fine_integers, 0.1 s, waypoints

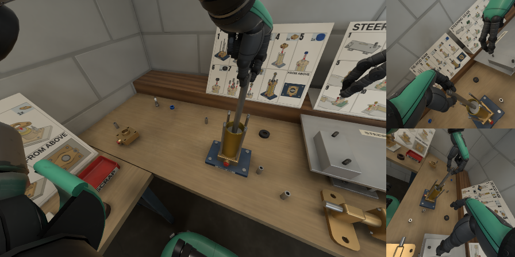R 443 -184 1121, 1 0 -100, 34 94 0, 96, tips 15 -12 123, 24 105 124, 6 106 125, -10 40 66, -22 39 60. L 439 48 1133, 12 -4 -99, -96 25 -13, 7, tips 15 -35 124, 23 -57 125, 6 -57 125, -10 -43 56, -22 -42 51. Base. Head 24 36. Camera 154 36 1256, 63 33 -71, 40 -91 -7
44284,-18379,112114,5430,30844,23,9600,1508,-1225,12300,2379,10544,12432,619,10631,12533,-965,4005,6634,-2159,3890,5995,43898,4808,113272,-18666,24282,-1641,712,1453,-3515,12398,2339,-5745,12509,609,-5710,12520,-1033,-4297,5559,-2207,-4204,5114,0,0,0,4204,6297

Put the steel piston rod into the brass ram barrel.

44223,-18347,112107,5626,30853,159,9600,1492,-1200,12307,2381,10545,12432,544,10632,12533,-961,4008,6700,-2124,3893,6022,43898,4808,108272,-18669,24272,-1638,0,1465,-5232,11793,2202,-4994,12187,573,-4861,12105,-1070,-4248,5600,-2166,-4202,5120,-46,-25,-5,4196,6153
